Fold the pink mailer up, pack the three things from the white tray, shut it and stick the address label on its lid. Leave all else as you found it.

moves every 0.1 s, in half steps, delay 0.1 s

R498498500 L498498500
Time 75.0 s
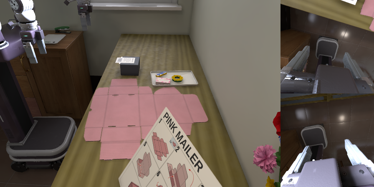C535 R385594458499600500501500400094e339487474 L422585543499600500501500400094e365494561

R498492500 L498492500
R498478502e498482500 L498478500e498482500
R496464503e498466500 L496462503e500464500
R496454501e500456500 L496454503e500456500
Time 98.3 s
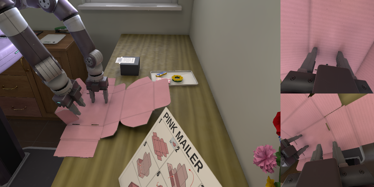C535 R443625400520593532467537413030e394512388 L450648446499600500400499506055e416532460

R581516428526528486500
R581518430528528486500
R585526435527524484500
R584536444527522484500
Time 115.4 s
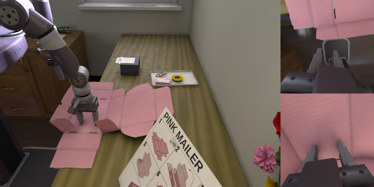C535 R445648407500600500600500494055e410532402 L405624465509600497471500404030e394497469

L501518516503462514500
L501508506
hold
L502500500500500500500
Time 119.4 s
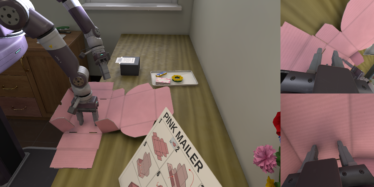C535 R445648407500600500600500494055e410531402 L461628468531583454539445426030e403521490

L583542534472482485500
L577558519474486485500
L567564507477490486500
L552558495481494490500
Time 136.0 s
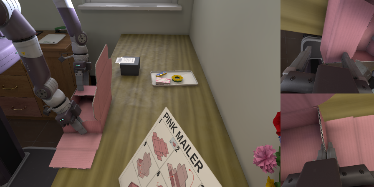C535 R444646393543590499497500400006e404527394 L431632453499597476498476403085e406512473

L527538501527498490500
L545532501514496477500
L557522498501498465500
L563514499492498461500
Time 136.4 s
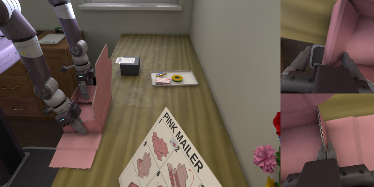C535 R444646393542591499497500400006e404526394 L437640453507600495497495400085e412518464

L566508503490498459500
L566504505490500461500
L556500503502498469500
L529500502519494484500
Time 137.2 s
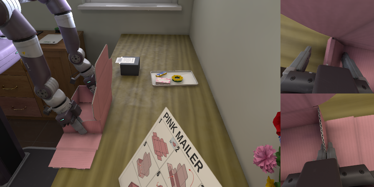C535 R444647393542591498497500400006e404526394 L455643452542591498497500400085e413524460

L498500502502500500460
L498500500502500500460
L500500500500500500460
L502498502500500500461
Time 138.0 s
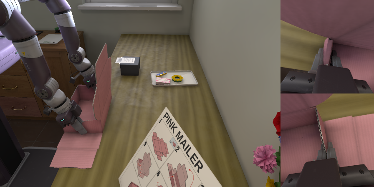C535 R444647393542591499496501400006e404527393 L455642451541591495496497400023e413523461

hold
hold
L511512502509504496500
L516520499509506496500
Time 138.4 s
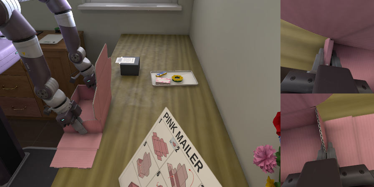C535 R444647393542591499496501400006e404527394 L455642451541591495497496400021e413523462

L514524497511506496500
L510528498
L510536500
L508542500
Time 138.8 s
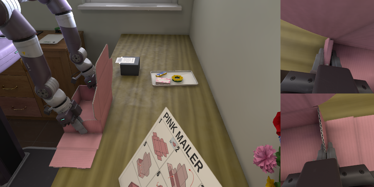C535 R444647394542591498497500400006e404527394 L456643451541591494495496400021e413525462

L508544500
hold
hold
R507504496500500502500 L507504496500500502500
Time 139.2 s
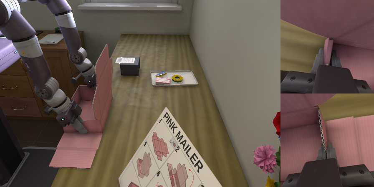C535 R444647394542591498497500400006e405527394 L456643451542591494494496400020e414525462

hold
hold
hold
hold
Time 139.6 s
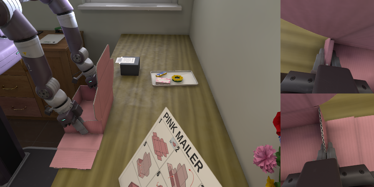C535 R445647393542591498496500400006e404527394 L457643450541591492494494400019e413524463

R500506500 L498504502510500500510
R500508500 L501502504516500499500
R500510498 L499504504518498498500
L499500504516500499500
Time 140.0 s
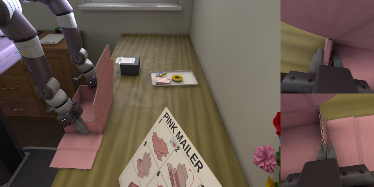C535 R445647393542591498496500400006e404527394 L458643451542591497493500400029e414525461

R498512500 L499500504510500498500
hold
hold
L498500502500500500481
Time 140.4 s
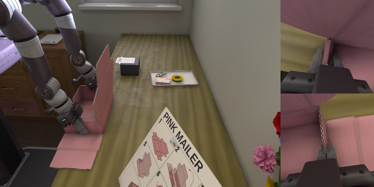C535 R445647393542591498496500400006e404527394 L457643451543590502493505400029e413525458

hold
hold
L498506502506500501500
hold
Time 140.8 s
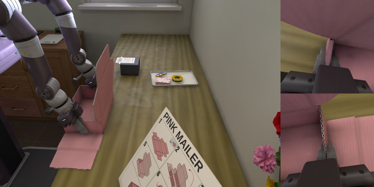C535 R445647393542591499497500400006e404527393 L458643451543590499493503400015e414524460

L494504501506498501500
L494504501504498501494
L494502501502500500504
L494502501500500500500
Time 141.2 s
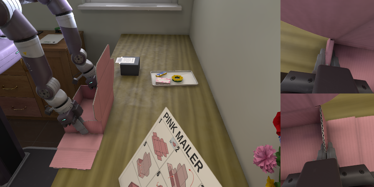C535 R445647393542591499497500400006e404527394 L458643451543590499493502400014e414525460

hold
hold
hold
hold
hold
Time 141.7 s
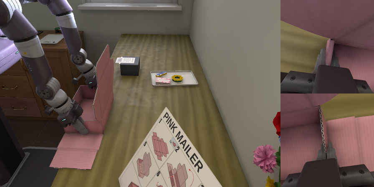C535 R445647393542591499497500400006e404527394 L458643452543590498493501400013e414525460

L500498498500500500500
hold
hold
hold
L498500498500500500509
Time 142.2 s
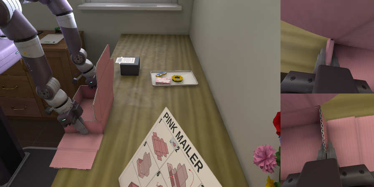C535 R445647393542591499497500400006e404527394 L458643452543590498493501400013e414525460

hold
hold
L498504500502500502500
L496510503
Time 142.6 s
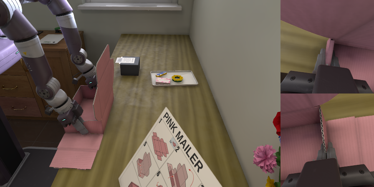C535 R445647393542591499497500400006e404527394 L458643452543590498493501400014e414525460

L496516503
L496522503502498500500
L496528503
L496532503
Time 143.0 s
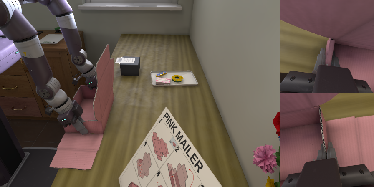C535 R445647393542591499497500400006e404527394 L458644452543590498493501400015e414526460

L496530503
hold
hold
hold
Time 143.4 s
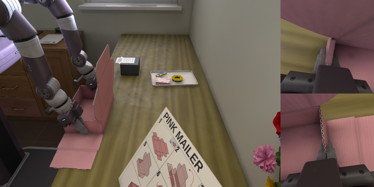C535 R445647393542591499497500400006e404527394 L458645452543590498493501400015e414527460

hold
Re516506501 Le501518496
hold
hold
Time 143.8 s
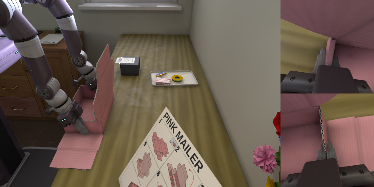C535 R445647393542591499497500400006e406527394 L458645452542591498493501400014e414527460

hold
hold
hold
hold
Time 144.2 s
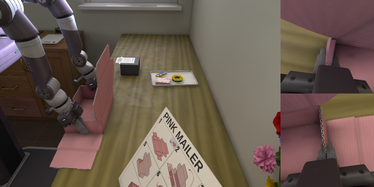C535 R445647393542591499497500400006e406527394 L458645452542591498493501400014e414527460

R498506500500500500540 L498520502502500500490
R496496499500500500540 L498518502
R480460500500500500540
R463420499500500500540 L498516502
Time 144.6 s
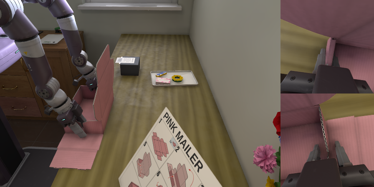C535 R444645393541591499497500400047e406526394 L458645452542591498493501400013e414527460

R456406487502504508533
R462414473503506516500
R479448470502504520500
R494478471501502522500
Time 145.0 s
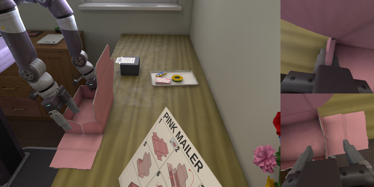C535 R436627389535594499494501400084e397507391 L458646452542591498493501400013e414527460

R500488469499502523500
R499488465497502523500
R499490474503500522500
R496492472507500523500
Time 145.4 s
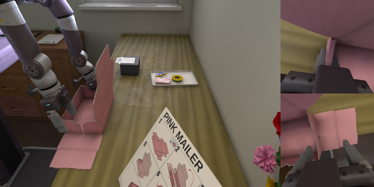C535 R435624383519598498492499400084e398503387 L458646452542591498493501400013e414527460

R488500443513508524500
R479508417525516523500
R471516410537522513500
R468524413540528498500
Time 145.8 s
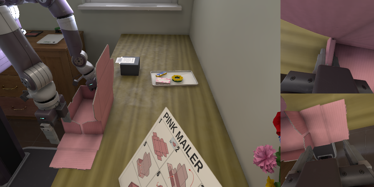C535 R432625369503599513483514402084e399506375 L458646452542591498493501400013e414527460

R464528416540530488500
R463530418539530484500
R465538419536528484500
R468548425530526486500
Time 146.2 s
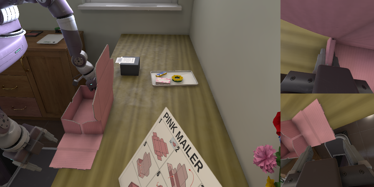C535 R425630353515591539467542415084e391517350 L457646452542591498493501400013e414527461

R471568441518518490500
R478588462507508494500
R487600495
R494600522
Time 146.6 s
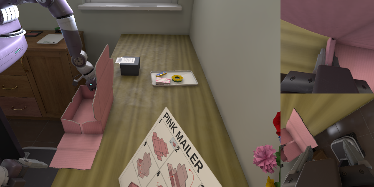C535 R419648339528581551461558429084e384536335 L457646452541591498493501400013e414527461

R500584539
R503556546e552524475
R506500538
R500448541
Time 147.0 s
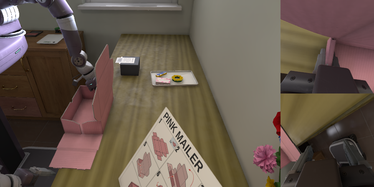C535 R419662344528582551460558429084e387550333 L457646452541591498493501400013e414527461

R504416540498498500500
R509416541500494502500
R517422541500492502500
R520426545500490500500
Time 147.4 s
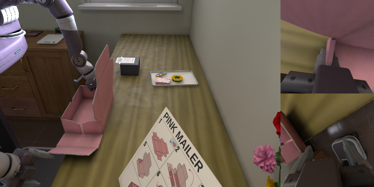C535 R420646352527582551462557428084e392533334 L457646452541591498493501400013e414527461

R519430553500488500500
R519436561500484502500
R521448573500482502500
R525458579500480502500
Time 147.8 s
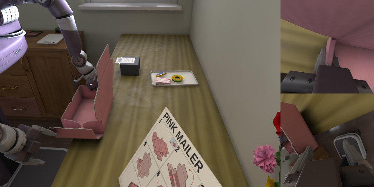C535 R423631363522582553469558424084e395519343 L457646452541591499494501400013e414527461

R523466581500480502500
R519474584498482500500
R518484578492482502500
R520496565486480503500
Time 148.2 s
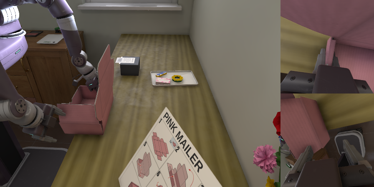C535 R427625381513583554480556420084e401512357 L457646452541591499494501400013e414527461

R520512557478480503500
R519526551470480504500
R514538536462486506500
R510544518458494505500
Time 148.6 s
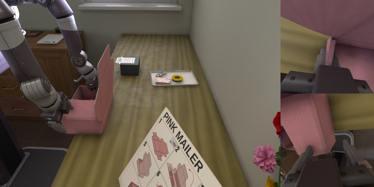C535 R430629392503592539492539408084e407510373 L457646452541591499494501400013e414527461

R509546506458498503500
R512544498462500502500
R523538495466502495500
R542534495476502481500
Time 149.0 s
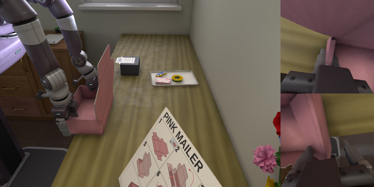C535 R433638393501600510493510401085e411514387 L457646452541591499494501400013e414527460

R552526493484502471500
R552514493492502469500
R546508497497500468500
R548506496501500465500
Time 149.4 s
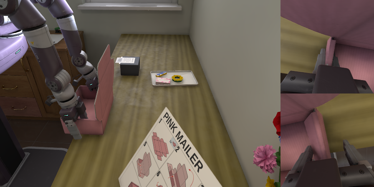C535 R444643392521598499493501400085e414519393 L457646452541591499494501400013e414527460

R558504494501500465500
R554502493498502470500
R532500495495502485500
R514500499493502497500
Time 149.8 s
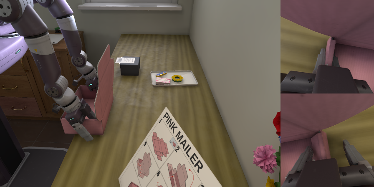C535 R454644392541591500494503400085e415523392 L457646452542591499494501400013e414527460

hold
hold
hold
R500500498498500500460
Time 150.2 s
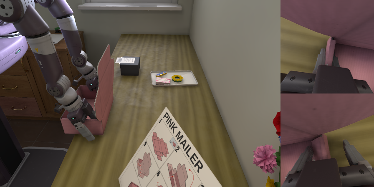C535 R455643391542591497493500400085e415524393 L457646452541591499494501400013e414527460

R500500498496498501460
R500500500494498501460
R500500498494500501460
R500500492496500499469
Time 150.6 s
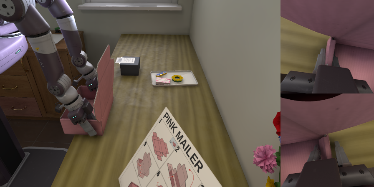C535 R455644393541591496494498400031e415524394 L457646451541591498493501400013e414527460

hold
R498504488494500499500
hold
R498502492494500499500
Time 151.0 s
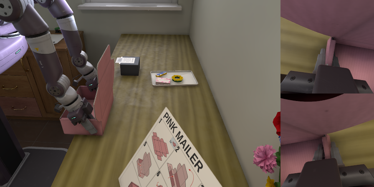C535 R455643392542591500494502400020e415523393 L458646451541591498493501400013e414527460

hold
L498514511504498497500
R501500494
R501500494490500500500
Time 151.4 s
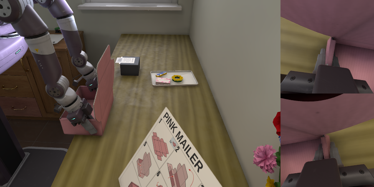C535 R455643392542591501494504400018e415523392 L458646451541591498493501400013e414527460

hold
hold
R499502494490500500510
R499502496488500500500
R498502498486502501500
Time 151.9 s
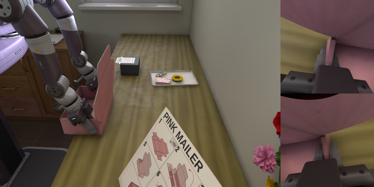C535 R456643392542591501494504400018e415523392 L458646451541591498493501400013e414527460

R498500502488502500500
hold
hold
hold
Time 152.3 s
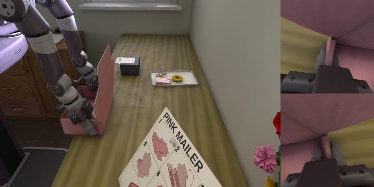C535 R456643392542591495494497400028e415523395 L458646451541591498494501400013e414527460

R498500502498500500481
L500514508
hold
hold
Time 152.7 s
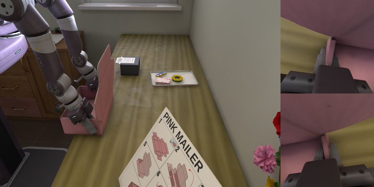C535 R455643392542591496494499400016e415523394 L457646451541591498494500400013e414527461

R500502502494500501500
R498500502496500501494
R498500502498500500500
R498500502500500500500
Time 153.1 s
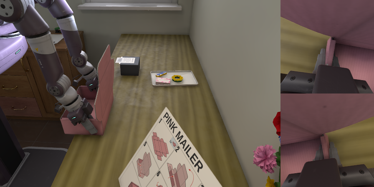C535 R456643392542591497494499400015e415523394 L457646451541591498494501400013e414527460

hold
R500498502
hold
hold
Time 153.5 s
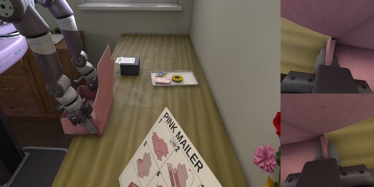C535 R455643392542591497494500400013e415523393 L457646451541591499494501400013e414527460

R499498504500500500509
hold
R500502502
R500506502
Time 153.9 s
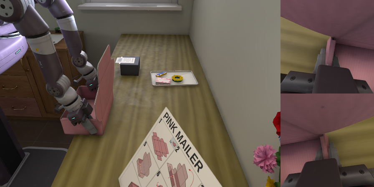C535 R455643391542591497494500400013e415523393 L457646451541591499494501400013e414527460

R500512500
R500520500
R500526502
R500530500
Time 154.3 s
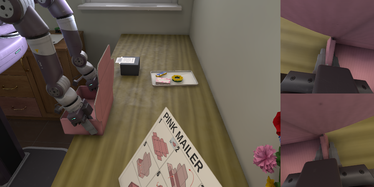C535 R455644391543590497494500400014e415524393 L457646451541591498494501400013e414527460

R500528500
hold
hold
hold
R500508500500500500490 L501504506
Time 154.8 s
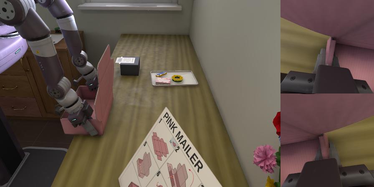C535 R455645392542591497494500400014e416526393 L457646451541591499494501400013e414527460

R500496500 L501496506
R500484500 L501486506
R498474500 L499476504
R494480499
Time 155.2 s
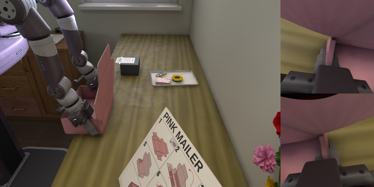C535 R456645392542591498494500400014e415524393 L458645452542591499494501400013e414526460

R496492499
L499500504
hold
hold
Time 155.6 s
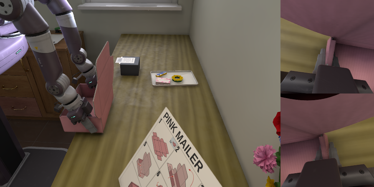C535 R455642392542591497494500400013e415522393 L458642451542591498493501400013e413524461

hold
B501501500
B507506500
B518515500
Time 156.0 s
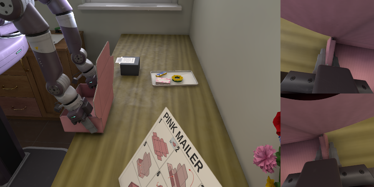C535 R456642392542591498494500400013e415522393 L458642452542591498493501400013e413524461

B530524500
B536530500
B537531501
B533527501
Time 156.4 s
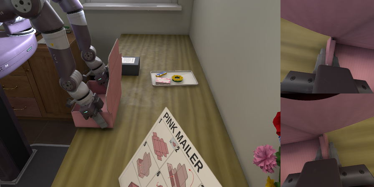C535 R468642400542591498494500400013e427522402 L470643460542591498493501400013e425524470

B522518500
B508507500
hold
hold
